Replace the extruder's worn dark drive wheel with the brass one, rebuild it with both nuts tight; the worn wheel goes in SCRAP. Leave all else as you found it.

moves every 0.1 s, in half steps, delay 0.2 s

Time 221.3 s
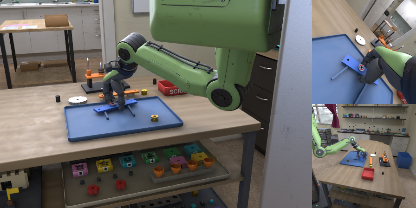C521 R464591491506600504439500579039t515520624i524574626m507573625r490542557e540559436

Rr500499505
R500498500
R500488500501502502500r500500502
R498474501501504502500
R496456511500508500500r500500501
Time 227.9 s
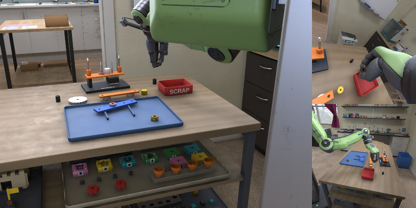C521 R499570539502600505547495588014t515531624i524561626m506559625r490542556e544538469

R553524490500534497500
R546524491500532497500
R537522492502526499500
R526520495502518499500
R518518497499510498500
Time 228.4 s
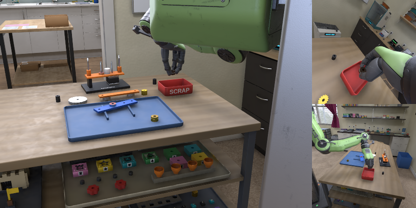C521 R512576536504600505570494571014t515531624i524561626m506559625r490542556e549538469

R508512497
R502504499
hold
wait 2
R497498500501496502500
R496498501503492500500
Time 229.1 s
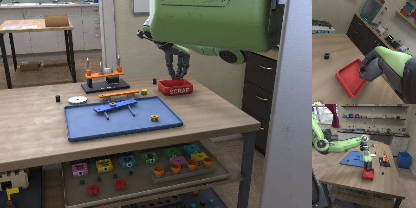C521 R515579536505600504574493567014t515531624i524561626m506559625r490542556e550538468

R493500500500490500500
R491506502500488500500i498492497m501496499r499501500
R494520502500484500500
R497534500500482500500
R499538498500482500500
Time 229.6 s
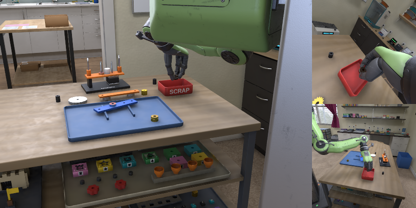C521 R513580536505600505568493573014t515531624i524560625m506559625r490543556e551539467

R500536500500482500500
R500528500500486500500
R499520498501490502500t502509498i499495499m500497499
R499514498501492502500t501503499i500498499m500499499
R499508498t500499500i500501500m500501500
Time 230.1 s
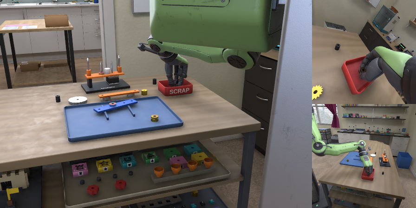C521 R513590536504600506555493583015t514530624i523560625m507560626r489543556e555541464

R498502501500498500500t500498500i500502500m500502500
Rt500497500i500503500m500503500
Rt500495500i500504500m500504500
Rt500494500i500505500m500507500r500498504
Rt500494500m500505500r500499505
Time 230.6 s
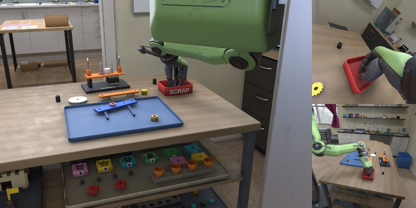C521 R513591536503600506553493584020t514529624i524564626m507563626r489543556e555541463

Ri500502500r501499505
Rt501496501r501499506
hold
R502500499r500499504
R502494499500504500500m499500500
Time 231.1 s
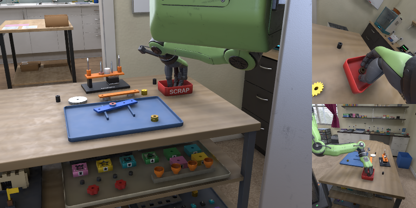C521 R513591536503600506553493584029t515524624i524568626m507568626r490541563e555541463

R502484499500510500500
R500470500500514500500t500501500
R499460498500518500500t500503500
R498456491500520500500
R496456481500518500500t500500499i500502500m500502500
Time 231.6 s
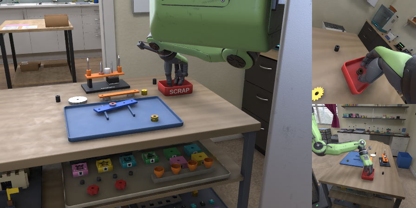C521 R513585536504600506562493578030t515523625i524568626m506568626r490540566e553540465

R487468450497508500500
R480482420497494500500
R477492410498480501500
R478496414497470502500
R480502427496464501500
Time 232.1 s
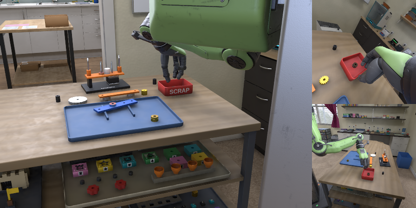C521 R509578521503600505562494578032t515523624i524570626m506570626r490540566e556542462

R480504437497464500500
R482504443498464501500
R484504445498464501500
R485504446497466500500
R483504448497466500500
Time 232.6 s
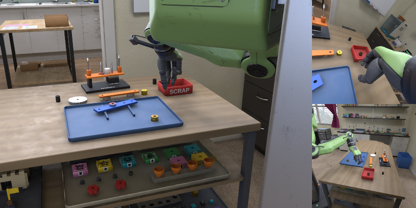C521 R505578503501600504533496594032t515523624i524570626m506570626r490540566e566545454

R483504450498464501500
R486504451498464501500
R486504451497464500500
R484506449497466500500
R483506448498466501500
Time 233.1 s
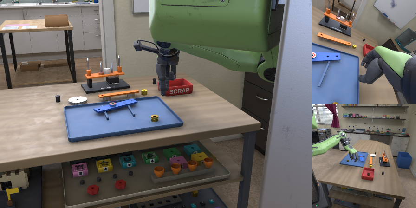C521 R502579491500600503503497600032t515523624i524570626m506570626r490540566e572546448

R485506446498464501500
R485508446497464500500
R485510446497466500500
R486512451497470500500
R489514458498474501500
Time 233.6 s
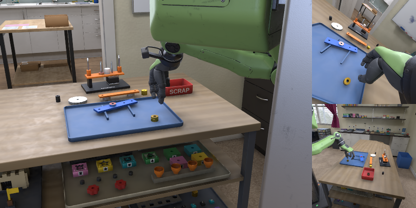C521 R497580475500600501466499594032t515523624i524570626m506570626r490540566e578548437

R491516472500480500500
R494514482500488500500
R498510491
hold
R499500498500500500500
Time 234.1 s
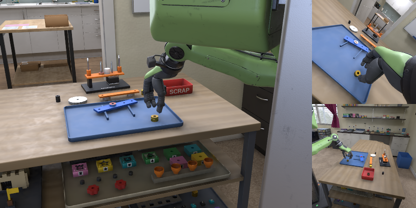C521 R495584469500600500452500588032t515523624i524570626m506570626r490540566e579550431

hold
hold
R500500500
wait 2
R499508498500496500500
R498518497500494500500
R498526497500492500500
R500530497500492500500t500503501i500495500m500495500
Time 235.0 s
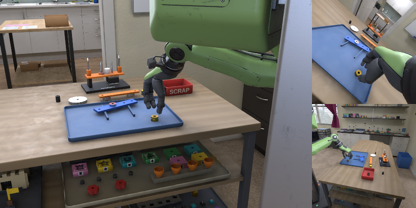C521 R495585468500600500450500587032t515523624i524570626m506570626r490540566e579550429

R502526499t500504501i500494500m500494500
R500516500500498500500t500504501i500494500m500494500
R500508500500498500500t500506500i500494500m500494500
Rt500506500i500494500m500494500
Rt500507499i500494499m500494499
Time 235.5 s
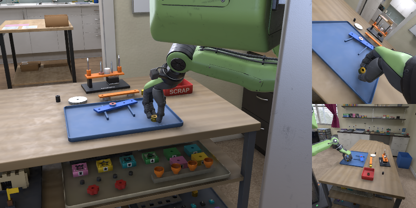C521 R495591468500600500446500584023t515527625i524564626m506564626r490540566e580550427

Rt500505499i500493499m500494499
Rt501506498i499497499m500498499
Rt501511497i499496499m500497498r500500498
Rt502515496i498495498m500495497r500500497
R501500504
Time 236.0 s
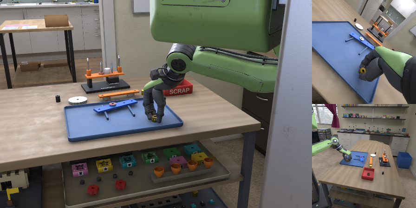C521 R495591467500600500446500584015t514528625i524558626m506559626r490540566e580550427

R499490506500502500500r500500497
R498476504500506500500r500500497
R496458508500512500500
R490448517500518500500i499493498r500500497
R473448540500524500500
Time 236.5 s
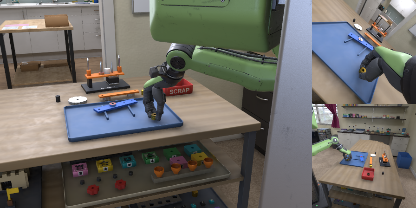C521 R495589468500600500447500585014t515530625i524559626m506559625r490540562e580550428

R456452565500528500500
R449458578500528500500r500501498
R448462584499526498500
R446462585500520500500
R446464585500514500500r500501499
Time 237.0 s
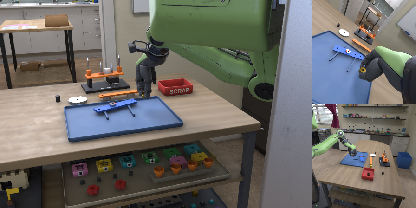C521 R486576481500600500468500595014t515530625i524559626m506559625r490541558e562554439

R448468587502510499500
R448468587500508500500
R448470587501504502500r500501499
R446472588
R446474588503498500500
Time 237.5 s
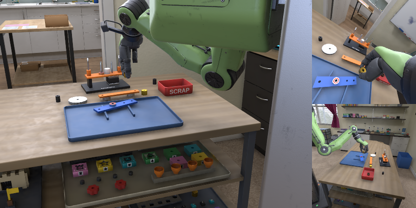C521 R470566507500600499482501598014t515530625i524559626m506559625r490542556e533549456

R448476587503496500500
R446480585503492500500
R448482584503490500500
R453488578501490502500
R457494570501490502500
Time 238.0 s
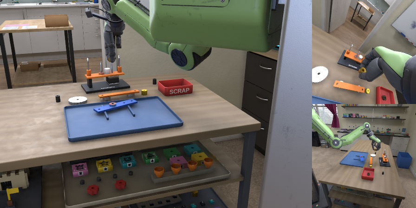C521 R456560528500600499479501598014t515530625i524559626m506559625r490543556e517540464

R465500556501490502500
R474508545503492500500
R485520526503494500500
R494528512
R498524504501498502500
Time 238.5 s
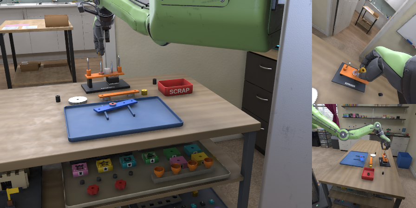C521 R445559546500600499471501596014t515530625i524559626m506559625r490543556e503525471

R500518500
R502512499
R500508500
R500504500
hold
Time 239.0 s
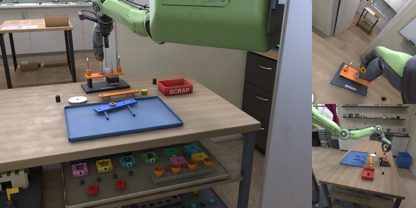C521 R444564547500600500469500595014t515530625i524559626m506559625r490543556e502525471

hold
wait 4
R500502503
R499504506498502501500
R499504506
R500504503
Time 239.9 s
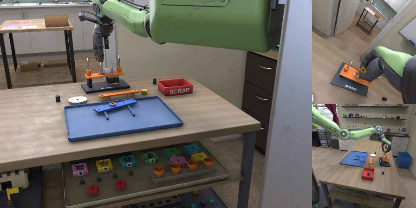C521 R444565548500600500469500595014t515530625i524559626m506559625r490543556e502525471

R500504503
R501504502t501513496m500496498
R501504502
R500504500
R499504498
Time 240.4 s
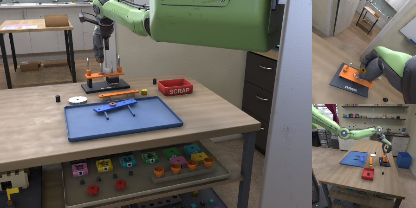C521 R444567549499600499470501595014t515530625i524559626m506559625r490543556e501524471

R500504500
R500502500
hold
hold
R500508500501500502500
